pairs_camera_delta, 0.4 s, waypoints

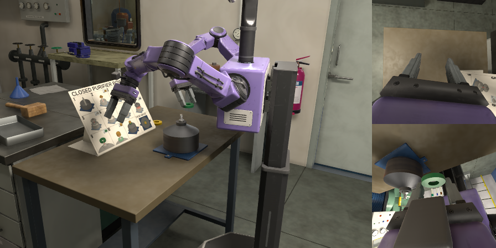R 10 -102 1619, 37 92 -9, 73 -23 65, 57. L -266 -26 1259, -38 92 -12, -77 -23 60, 62. Base. Camera 1471, 2 -94 -34

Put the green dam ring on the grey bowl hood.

R: position x=-30 y=+6 z=-156 rotation rx=-0.6 ry=+6.3 rz=+2.5 grip=-32 | L: position x=+0 y=+0 z=+0 | base forward=+0 left=+0 turn_left=+0.0
